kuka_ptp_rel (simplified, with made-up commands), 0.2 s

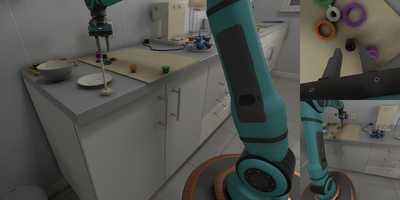R joints 4 20 80 0 80 41, 854 -53 903, 0 0 -100, 71 71 0, 33. Camera 109 511 1085, 55 -69 -47, -79 -61 -3

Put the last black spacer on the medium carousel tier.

PTP_REL {A1 0.02, A2 0.11, A3 1.04, A4 0.00, A5 -1.15, A6 -0.02}
GRIP(32.1)
